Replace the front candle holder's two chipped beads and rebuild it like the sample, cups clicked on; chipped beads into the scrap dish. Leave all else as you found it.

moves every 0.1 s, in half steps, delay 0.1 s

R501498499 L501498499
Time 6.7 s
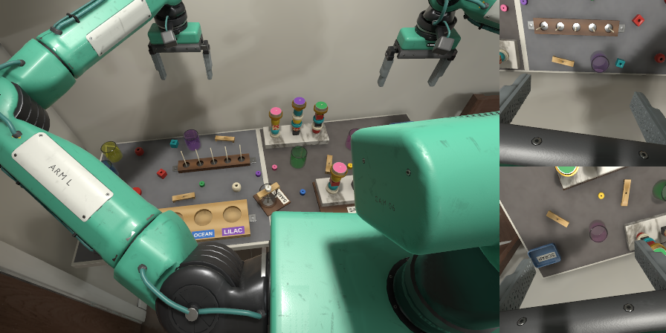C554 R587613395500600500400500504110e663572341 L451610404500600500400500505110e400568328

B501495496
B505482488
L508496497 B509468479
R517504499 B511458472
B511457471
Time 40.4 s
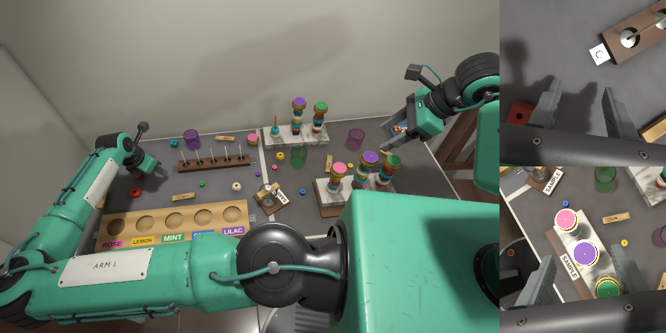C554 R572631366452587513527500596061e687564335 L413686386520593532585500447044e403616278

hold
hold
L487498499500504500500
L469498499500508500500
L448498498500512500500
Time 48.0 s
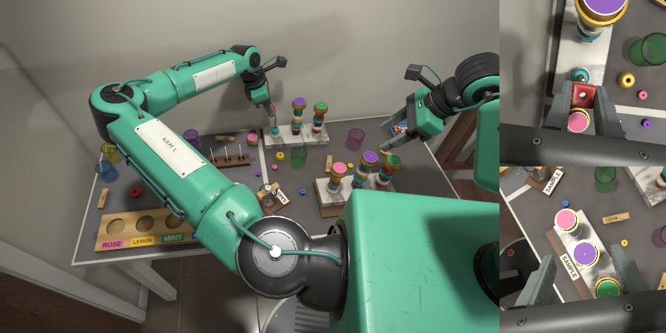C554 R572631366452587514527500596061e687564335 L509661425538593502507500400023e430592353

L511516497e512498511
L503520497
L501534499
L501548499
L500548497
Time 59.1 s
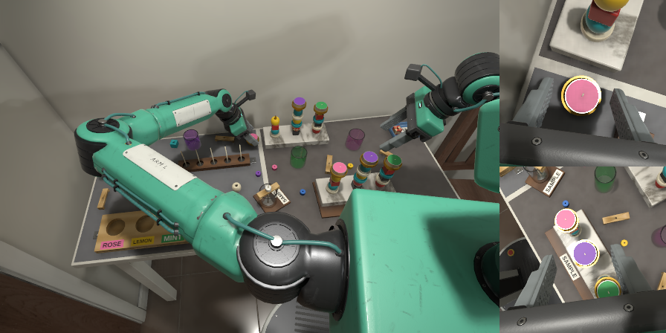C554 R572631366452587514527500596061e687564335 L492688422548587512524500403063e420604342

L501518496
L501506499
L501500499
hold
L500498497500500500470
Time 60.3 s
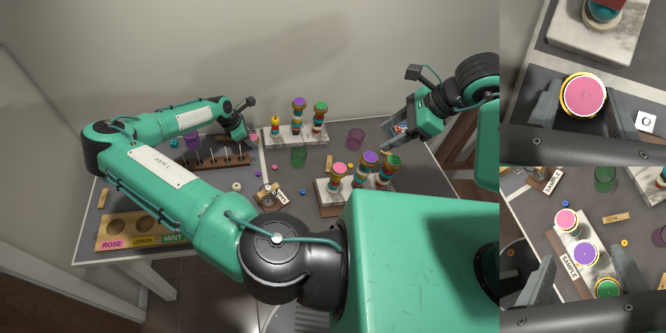C554 R572631366452587514527500596061e687564335 L492693422549587512524500403045e421606343

L518434501e500474503
L527414500e504466504
L531406501
L531406501
L527420500
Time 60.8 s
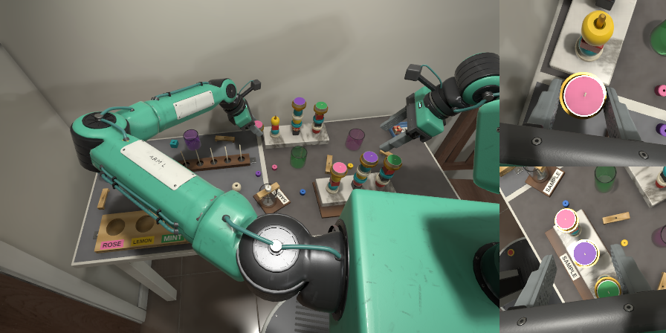C554 R572631366452587513527500596061e687564335 L497675422548587513524500403045e420600342

L521436500
L514458499
L510472498
L507486498
hold
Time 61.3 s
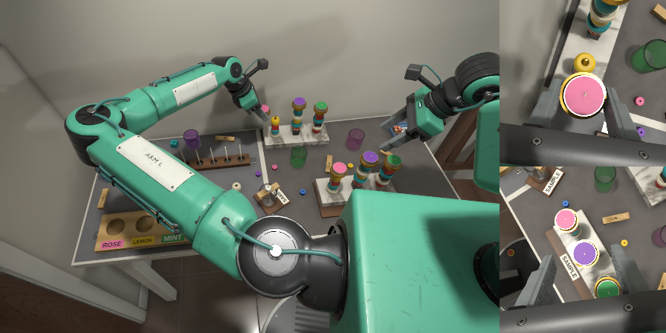C554 R572631366452587514527500596061e686564335 L502660423548587512524500403045e421596342

hold
hold
L513498501
L527500503e516490520
L540500507
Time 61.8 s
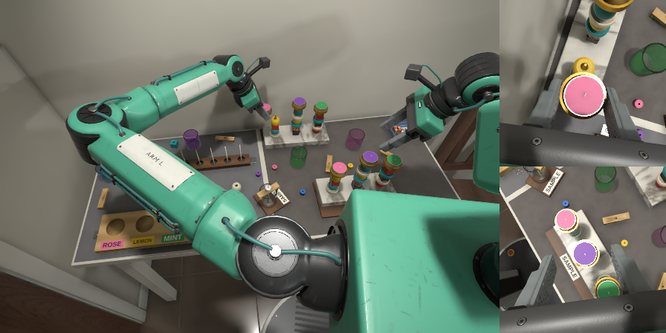C554 R572631366452587514527500596061e687564335 L504660423549587512524500403045e421595343

L544500508
L534506504
L520512502
L507514498
L501514499
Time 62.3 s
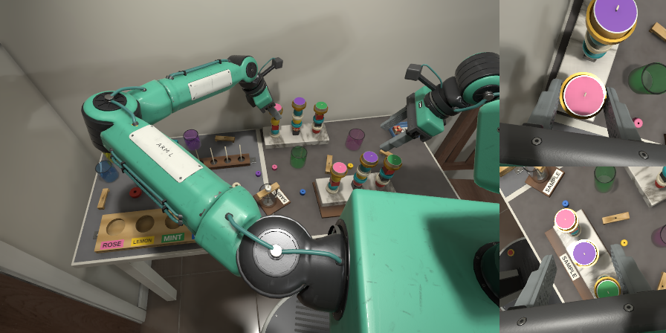C554 R572631366452587514527500596061e687564335 L512662425549587512524500403045e426594349

L501516499
L501518499
L501522499
L501526499
L501532499
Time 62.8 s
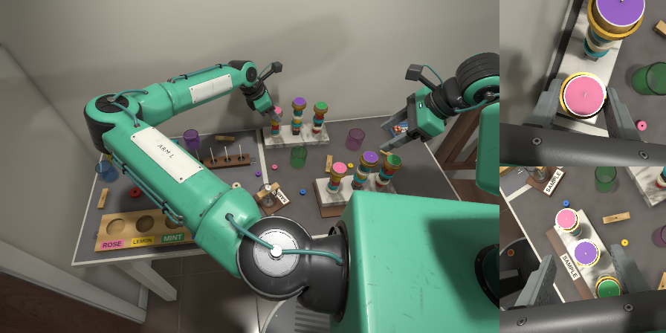C554 R572631366452587514527500596061e686564335 L512666425549586513524501403045e427596350

L500532500
L500532500
L500530500
L501522499
L500512497
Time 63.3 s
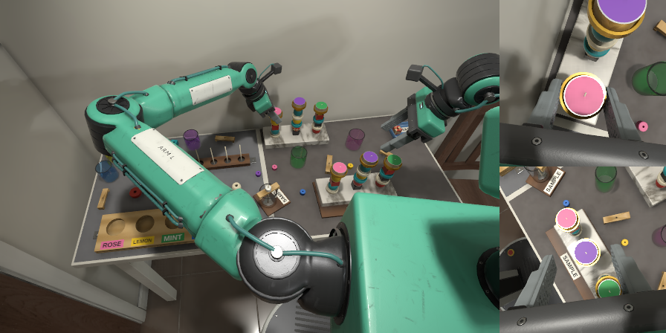C554 R572631366452587514527500596061e686565335 L512666425550586513524501403045e427597350

L500502497
L500496497
L500494497
hold
hold
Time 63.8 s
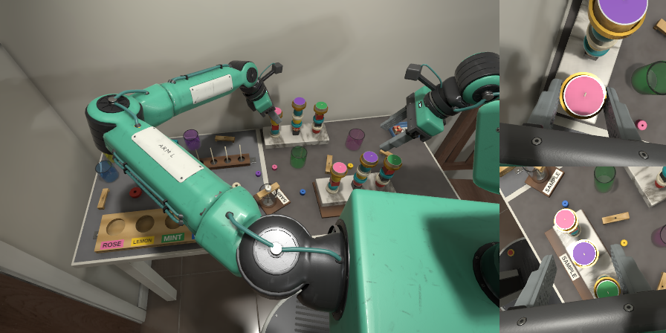C554 R572631367452587514527500596061e687565335 L512666425549587512524500403045e427597350

hold
R492502509500500500503
R481506523
R467512545
R455516561
R447520570 L500494497
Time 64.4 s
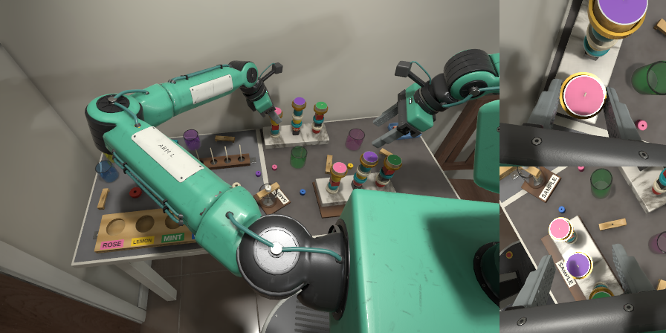C554 R568632373452587513527500596064e682566340 L512666425548587512524500403045e427596350

R447520573e436520550
R447520573
R445518575
R445518575
R445520575
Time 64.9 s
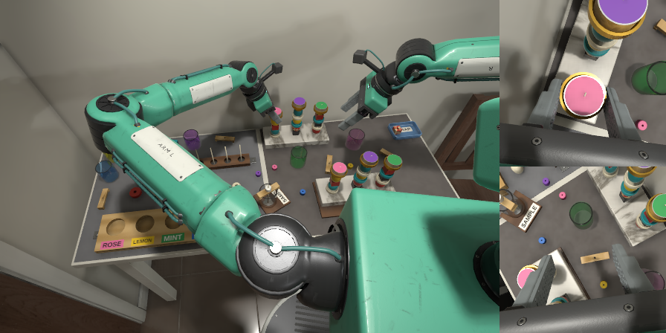C554 R552638393452587513527501596064e664572353 L512666425549587512524500403045e427596350

R445520575
R444518576
R447518573
R452516567
R460514556
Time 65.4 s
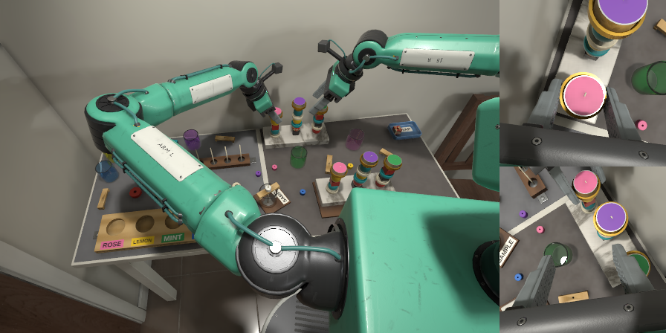C554 R536644415452587513527501596064e643582362 L512666425549587512524500403045e427596350

R469510542
R481506526
R491506513
R497502506
hold
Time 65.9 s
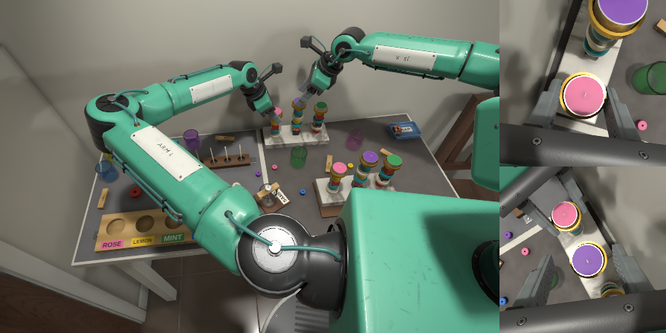C554 R528648426452587513527500596064e630589364 L512666425549587512524500403045e427596350

hold
hold
R501506496
R501516496
R500528497
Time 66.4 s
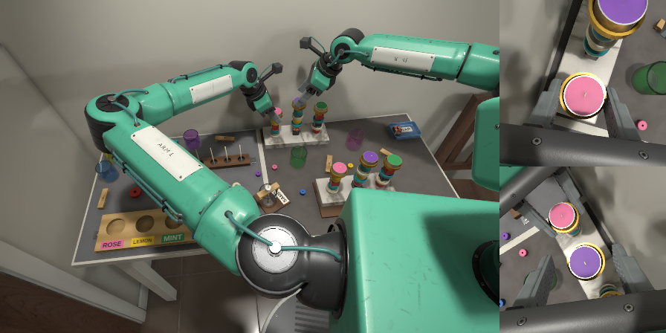C554 R528649426452587514527500596064e630589364 L512666425549587512524500403045e427596350

R500536497
R501530496
R503518497
R503508497
hold
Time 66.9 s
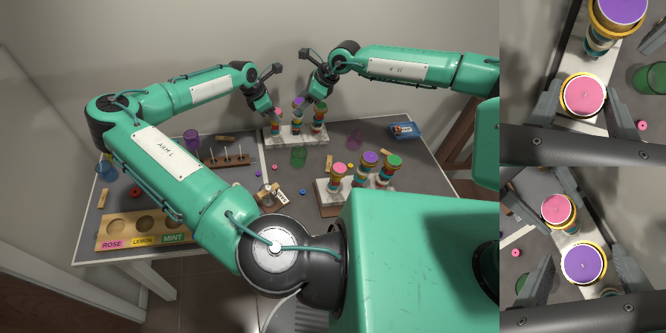C554 R527657426452587514527500596064e630594365 L512666425549587512524500403045e427596350

hold
R501496496500500500469
hold
hold
R501498496
hold
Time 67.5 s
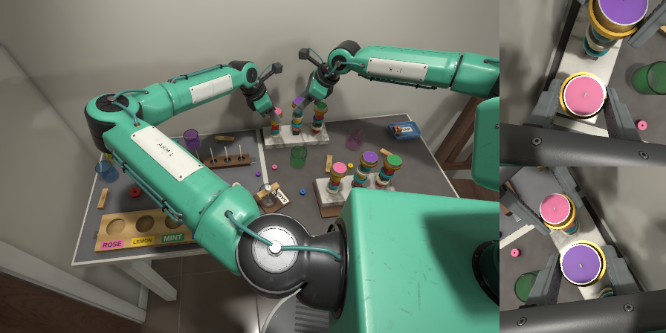C554 R528657426452587514527500596046e630594365 L512666425549587512524500403045e427596350

hold
L501500499
L501508499
R501496496 L501512499
R501494496 L501516499
R501490496 L501518499
R501484496
R501478496
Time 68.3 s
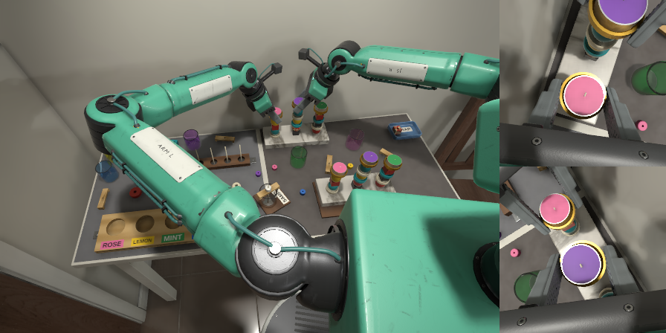C554 R528657426452587514527499596046e629594365 L512666425549586512524500403045e426597350

R500470494
R501462496
R501458496
R503466497 L501514499
R501478501 L501508499
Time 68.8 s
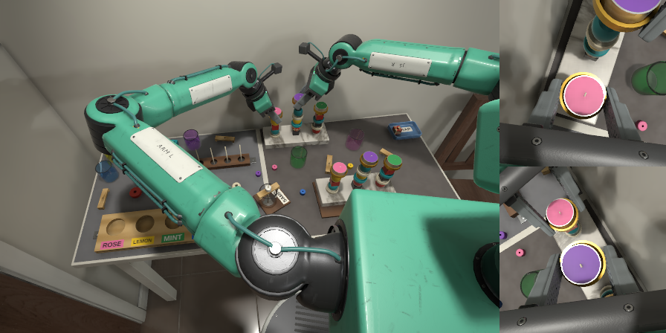C554 R527651426452587514527500596046e630591365 L512666425549586513524500403045e427597350

R501482501 L501502499
R501486499 L503496497
R501490496
L503494497500500500516
Le504492504
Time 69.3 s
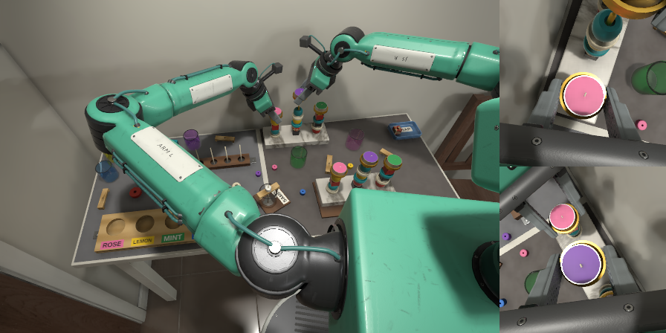C554 R527648426452587514527500596046e630589364 L512666425549587512524500403045e427596350

Re496498499
hold
hold
R501498499 L500500497
hold
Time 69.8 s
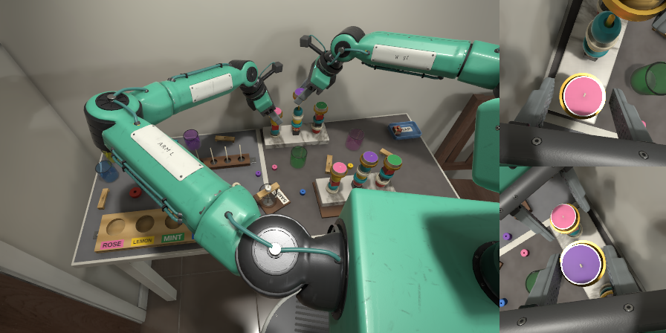C554 R527647426452587514527500596046e630588364 L512666425549586512524500403061e427595350

hold
hold
R512492484 L503482497
R523486469 L503464497
R539476449 L511442497
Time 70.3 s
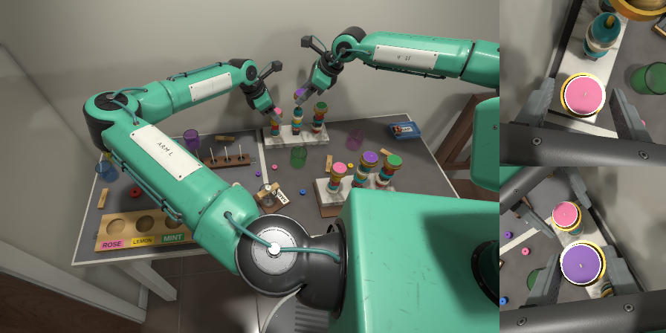C554 R529647424452587514527500596046e631588364 L512663425549586512524500403061e427595350

R552468428 L525432499501500501486
R559464421 L552452499
R561464418 L574476502
R559466418 L575496504e547486543
R557466420e568460464 L561504502
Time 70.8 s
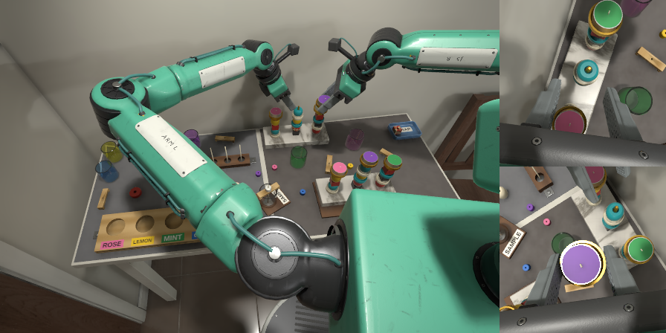C554 R543638405452586514527500596046e652577359 L524652426548587512524500403047e431590354

R559464418 L535510500
R560462414500500500500 L514514497
R560464414
R559464418 L501500499
R560466419
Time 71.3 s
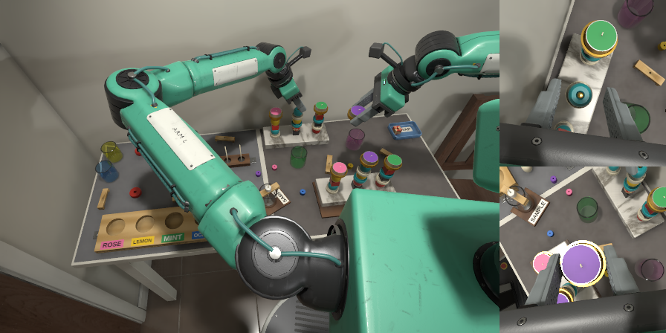C554 R559629383452586515528499596046e672566346 L531655427548587512524500403047e437589359

R561466418e564480442
R560464417
R557464417
R557466420
R556468424
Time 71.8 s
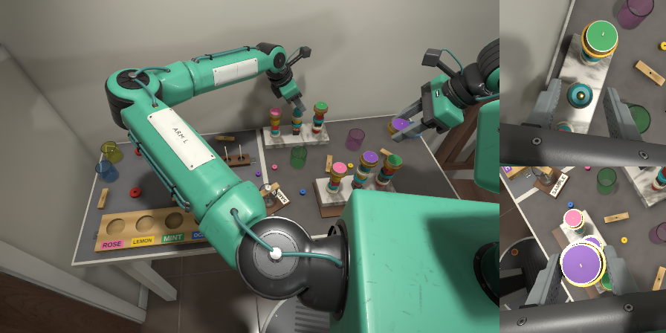C554 R576620361451586514528499596046e690561330 L531655427548587512524500403047e437589359

R548472436
R536476449e536500452
R524484465
R515490478
hold
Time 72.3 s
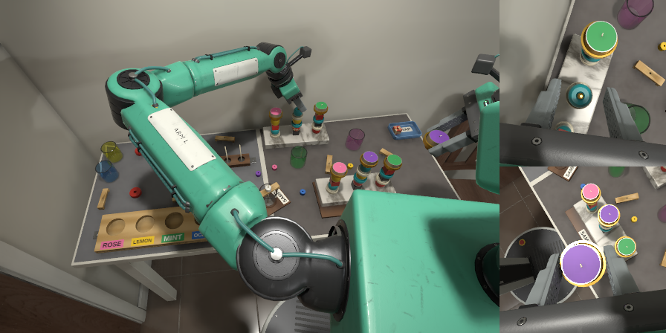C554 R586614347452586514527500596046e702561315 L531655427548587512524500403047e437589359

R501498496
R500498497
hold
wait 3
R499498499
hold
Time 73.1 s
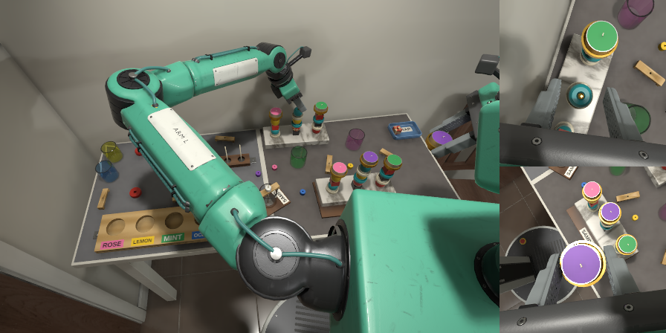C554 R587614346452587514527500596046e703561314 L531655427548587512524500403047e437589359

hold
hold
L500508497
L500520497
L500528497
L500530497
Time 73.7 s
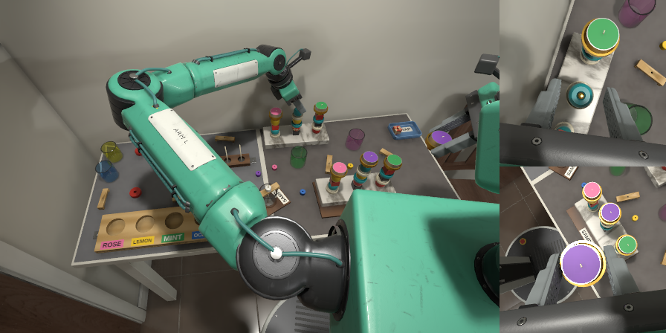C554 R586614347452586514527500596046e702561314 L531657427548587512524500403047e437590359

L500526497
L500518497
hold
L501500499
L501498499500500500469
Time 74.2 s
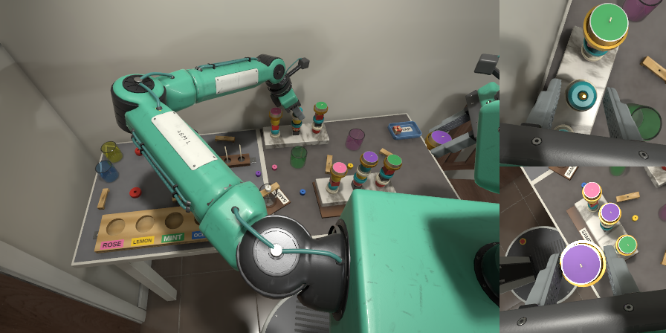C554 R586614347452587514527500596046e702561314 L531664427548587512524500403047e437593360

hold
hold
hold
hold
hold
L500480497
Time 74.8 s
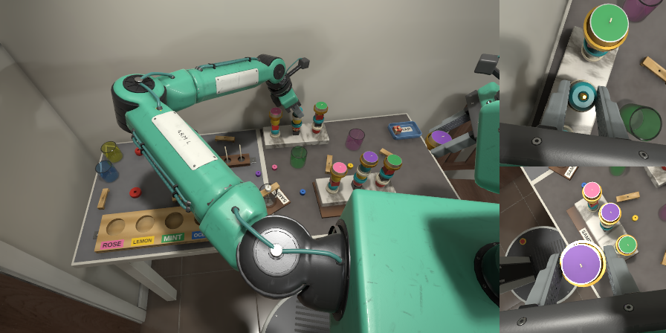C554 R586614347452586514527500596046e702561314 L531664427548587512524500403028e437593360

L500458497
L500434497
L500418497e500468494
L489408498e494468489
L474414495e486474482
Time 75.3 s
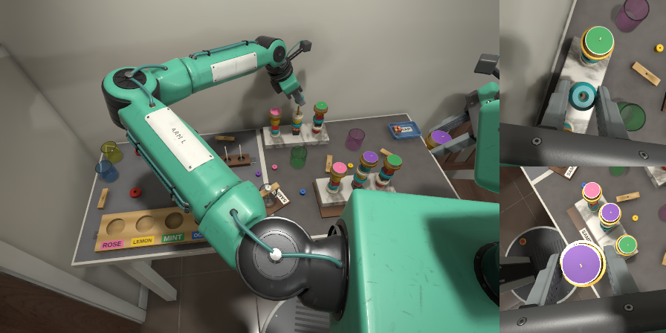C554 R586614347452586514527500596046e702561314 L530648427548587512524500403028e436588358

R500500497 L447426495e473482470
L423440492e463494461
L409466490e457506455
L408496491
L425538493
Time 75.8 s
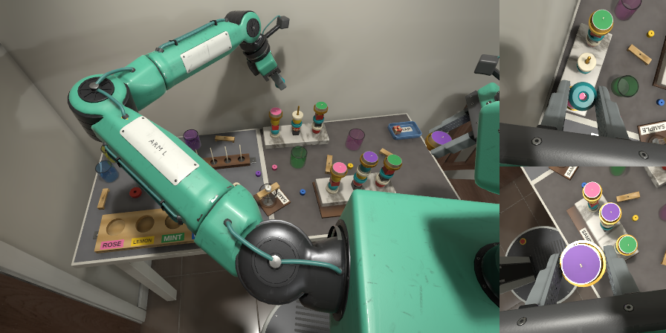C554 R586614346452586514527500596046e703561314 L511633425549587512524500403028e427584348

L447574495
L466596496
L473604494e493532496
L476604494e497526500
L477600495e500526503
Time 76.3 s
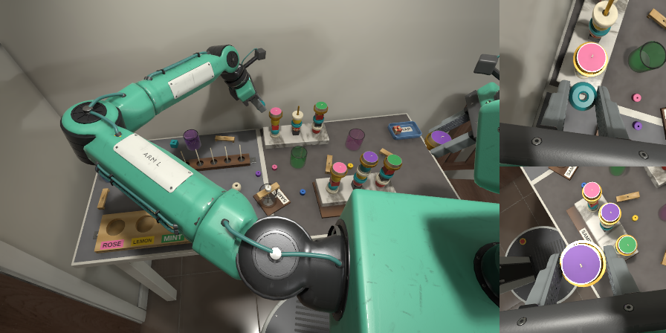C554 R586614347452587514527500596046e703561314 L499656424548587512524500403028e421593342

L481600497
L487598496
L493584496
L496568496
L500544497
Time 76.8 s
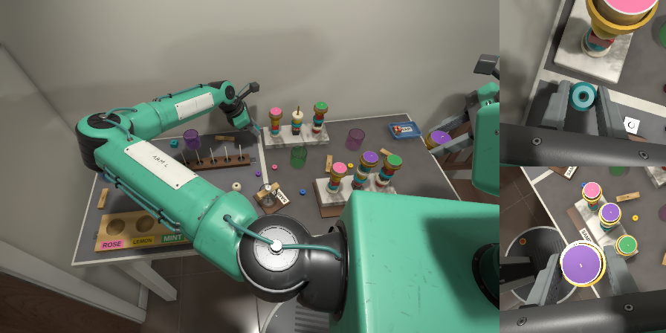C554 R586614347452587514527500596046e702562314 L495683424548587512524500403028e421602343

L501524499
L501508499
hold
hold
L501510496
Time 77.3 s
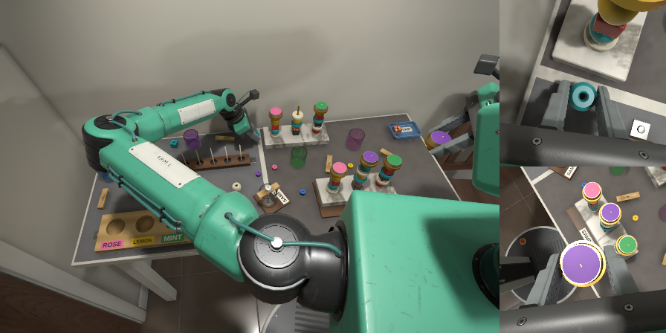C554 R586614347452587514527500596046e702562314 L495688424548587512524500403028e422605344

L503524497e509504511
L501524499
L500518500
hold
L503500497500500500513
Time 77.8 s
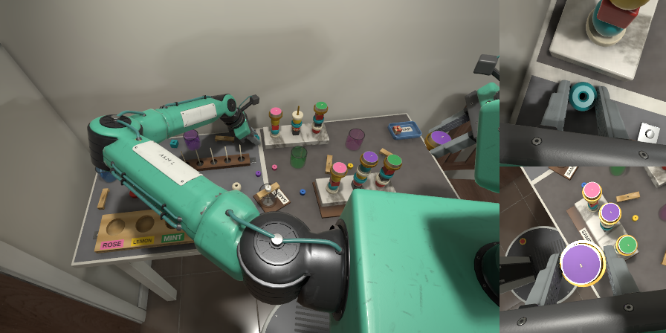C554 R586614347452587514527500596046e703561314 L495694424548587512524500403029e423606346

hold
hold
hold
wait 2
L501480499
L501460499
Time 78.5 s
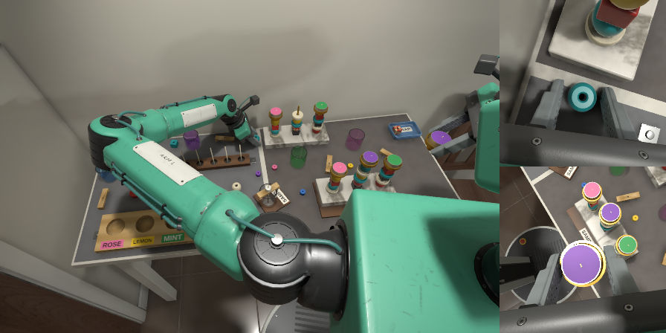C554 R586614347452587514527500596046e703561314 L495693424548587512524500403041e423606346

L507436498
L513416498500500500513
L520402499e497466494
L528398502e504462504
L537396501e507464507
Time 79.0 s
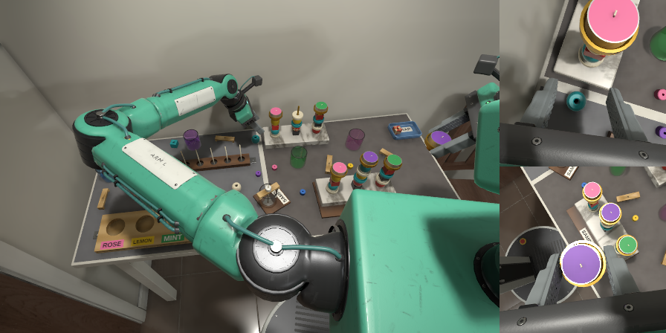C554 R586614346452587514527500596046e703561314 L498672424548587512524500403054e421600343

L543402501e512466511
L558422502
L577446505
L592478506
L595506506
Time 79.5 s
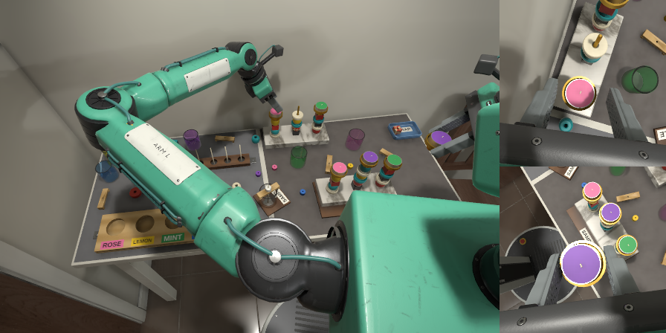C554 R586614346452587514527500596046e702562314 L514652425548587512524500403054e426591348

L582518502e549492547
L561520502
L535518500
L513518498
hold
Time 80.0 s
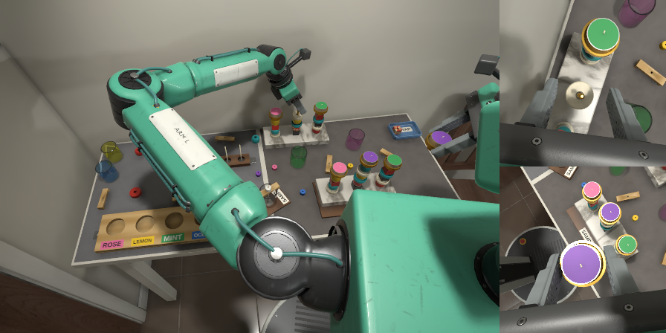C554 R587614347452586514527500596046e702561314 L531657427548587512524500403054e437590359

L500502497
hold
hold
L499508499
L499520499
L501528499
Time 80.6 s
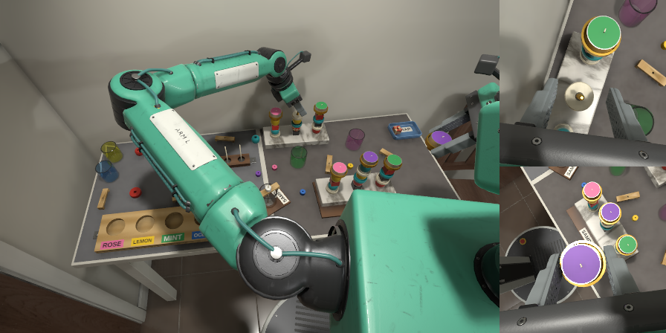C554 R586614346452586514527500596046e703561314 L531659427548587512524500403054e437591359

L501530499
L500526497
L500516497
L500508497
hold
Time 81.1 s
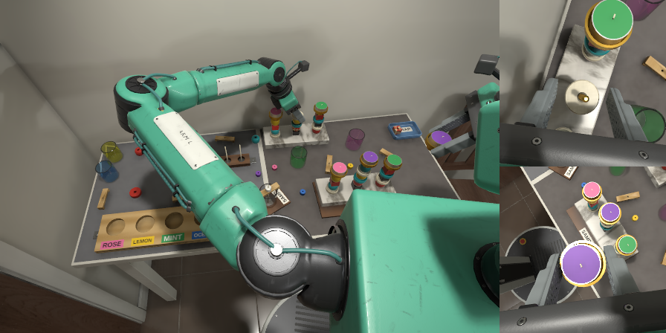C554 R586614347452587514527500596046e703561314 L531667427548587512524500403054e438594360

hold
L500496497500500500470
hold
L501498499
hold
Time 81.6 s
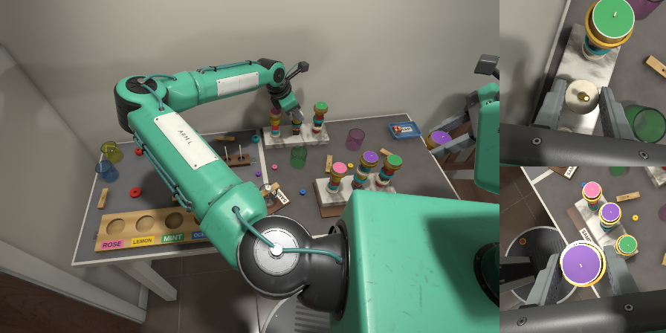C554 R586614347452587514527500596046e703561314 L531667427548587512524500403037e438594360

hold
hold
L500480497
L500460497
L500436497e497474494
L500416497e500464494
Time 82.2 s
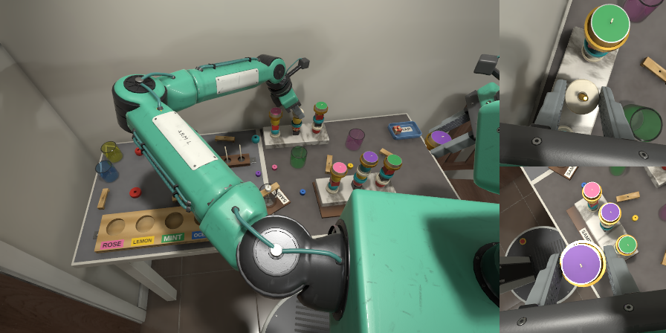C554 R586614347452587514527500596046e703561314 L531663427548587512524500403036e437593360

L500408497e497468492
L494414497e497474492
L474440495500502500500e487484485
L453470492500506500500e475500477
L424502488500508500500e460514464
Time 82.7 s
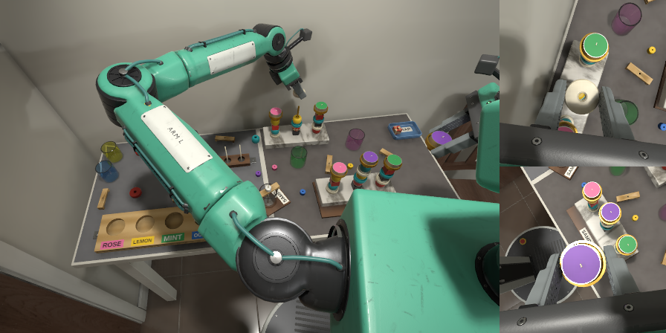C554 R587614347452586514527500596046e703561314 L528642426548587512524500403036e435585356

L406526484500510500500
L402538483500510500500
L404544483500510500500
L413556485500510500500
L423568486499508501500e476526470
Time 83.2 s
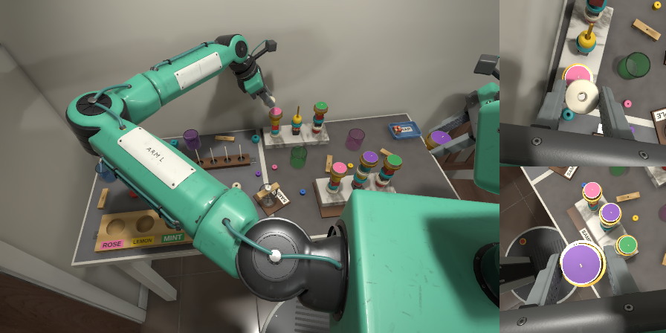C554 R586614346452587514527500596046e703561314 L504649423550586508515500401036e422592344

L430580488499506501500e484524480
L442584490500506500500e490526488
L453592489501506501500e496528496
L466592493501504501500e502528504
L483580495e506522514
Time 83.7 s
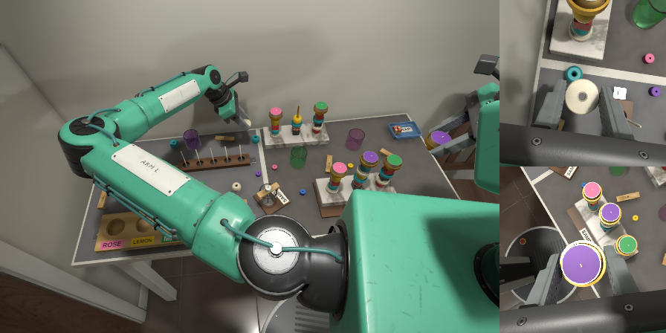C554 R586614347452587514527500596046e703561314 L486672420550586504508500400036e417600338

L496566496
L501542499
L500526497
L500510497
hold
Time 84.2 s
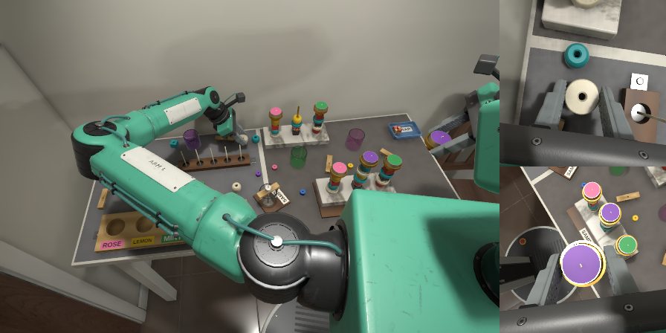C554 R586614347452587514527500596046e703561314 L483688419550587503507500400036e419604340

hold
hold
hold
L503496500
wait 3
L503510497
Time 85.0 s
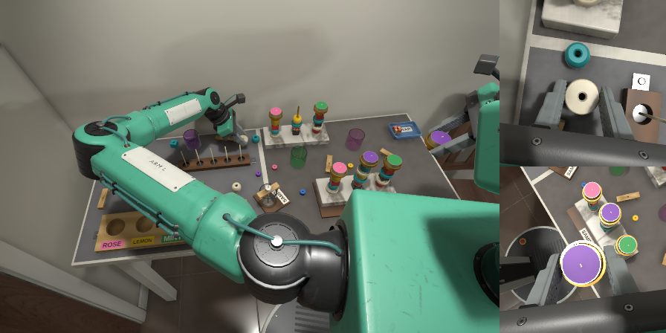C554 R586614347452587514527500596046e703561314 L483688420550587504507500400036e419605340

L501522496
L500524497
L501518499
L501508499
L503500497500500500513
